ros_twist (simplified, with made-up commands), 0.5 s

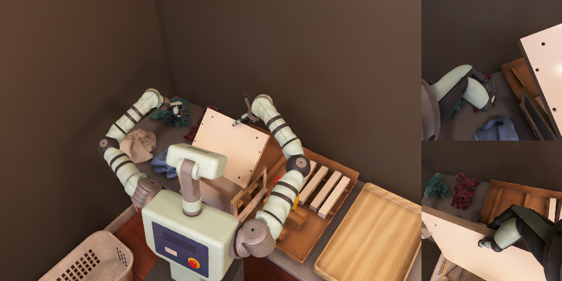R 566 66 378, -37 73 -57, 73 -15 -66, 11, tips 14 14 104, 18 37 104, 4 37 104. L 548 344 348, -4 -47 -88, -100 7 1, 0, tips 18 -37 67, 14 -40 104, 5 -37 62. Base. Camera -439 -452 1373, 60 40 -69, 48 -87 -9

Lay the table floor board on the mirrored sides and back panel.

right_twist: {linear: {x: 0.000, y: -0.005, z: -0.028}, angular: {x: 0.03, y: 0.14, z: 0.01}}
right_gripper: {position: 0.000}
right_thumb: {thumb_x: 0.000, thumb_y: 0.000, thumb_z: 0.000}
right_index: {index_x: 0.000, index_y: 0.000, index_z: 0.000}
right_middle: {middle_x: 0.000, middle_y: 0.000, middle_z: 0.000}
left_twist: {linear: {x: 0.000, y: 0.000, z: 0.000}, angular: {x: 0.00, y: 0.00, z: 0.00}}
left_gripper: {position: 0.000}
left_thumb: {thumb_x: 0.000, thumb_y: 0.000, thumb_z: 0.000}
left_index: {index_x: 0.000, index_y: 0.000, index_z: 0.000}
left_middle: {middle_x: 0.000, middle_y: 0.000, middle_z: 0.000}
cmd_vel: {linear: {x: 0.000, y: 0.000}, angular: {z: 0.000}}
